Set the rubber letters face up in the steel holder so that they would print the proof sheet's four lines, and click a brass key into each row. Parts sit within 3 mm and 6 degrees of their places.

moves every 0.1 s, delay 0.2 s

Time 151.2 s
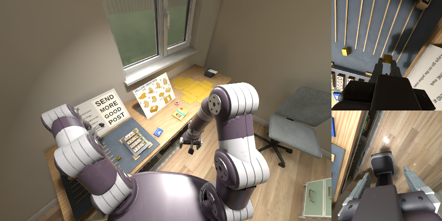C548 R533672321500600499600500492094e537549298 L385692338499600500419499558024e413576309

L569501529501506499500
L570501529501506499500
L569502529501505499500
L563502527500504499500
L554503523500504499500
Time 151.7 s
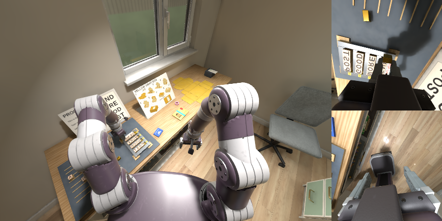C548 R532672321500600499600500492094e537549298 L420693353499600500425500566024e434576319

L539503516
L524505510501502499500
L511510505
L504514501
L501510500
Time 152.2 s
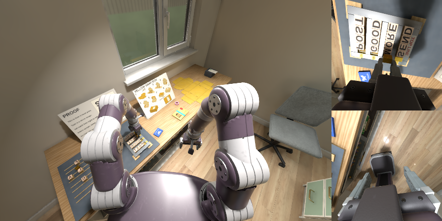C548 R532672321500600499600500492094e536549297 L441695362500600500429500570024e445580324

hold
hold
hold
hold
L499498498
L499499498
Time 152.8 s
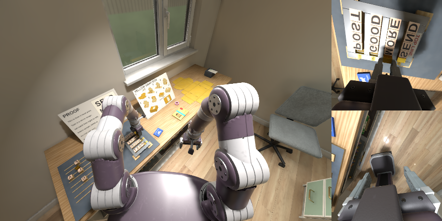C548 R532672321500600499600500492094e536549298 L442699362500600500429500570024e445582325

L499502498
L500504498
L500505499
L501505499
L501505500
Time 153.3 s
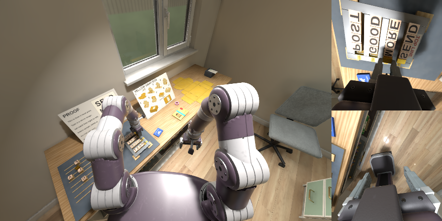C548 R532672321500600499600500492094e536549297 L441700361500600500429500570024e444584326

L501504500
L500504499
L500505499
L500508499
L500508499
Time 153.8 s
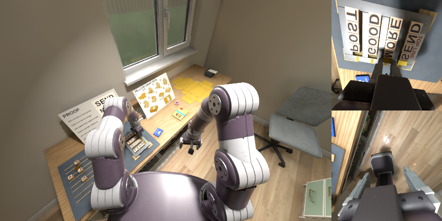C548 R532672321500600499600500492094e536549298 L441703362500600500429500570024e444586327

L500499499
hold
hold
hold
hold
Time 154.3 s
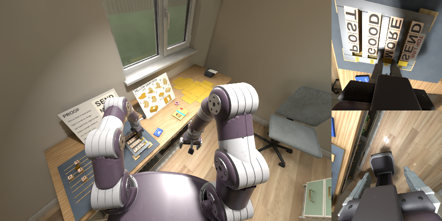C548 R532672321500600499600500492094e536549297 L442703362500600500429500570024e445585326

hold
L500497499
L500496499
hold
hold
L500498499
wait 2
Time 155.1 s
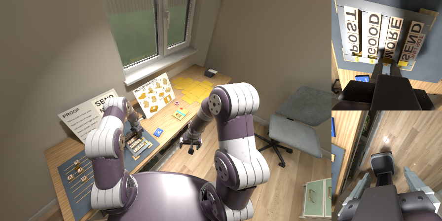C548 R532672321500600499600500492094e536549297 L441703361500600500429500570024e445585326

hold
L500499499
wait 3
L500499499500500500510
L500499499500500500506
hold
hold
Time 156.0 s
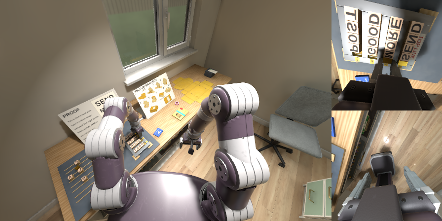C548 R532672321500600499600500492094e536549298 L441703362500600500429500570034e444586327

L501497499
L500490499
L499483498
L494485495500502500500
L486491490500506500508
